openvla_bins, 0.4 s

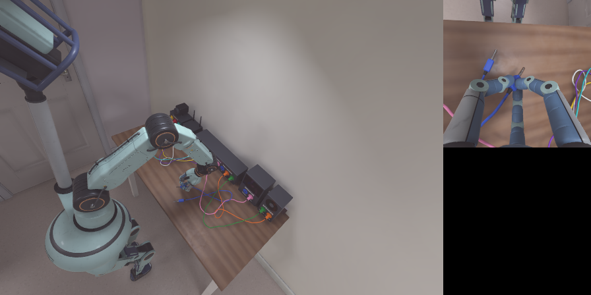R -217 214 1146, -64 55 54, -14 -77 62, 6, tips 0 -14 146, 4 2 141, -12 8 146. Base. Camera 1889, 18 -67 -72

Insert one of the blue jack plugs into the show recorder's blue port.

137 108 116 112 184 119 0 128 128 128 128 128 128 128 128 128 128 128 128
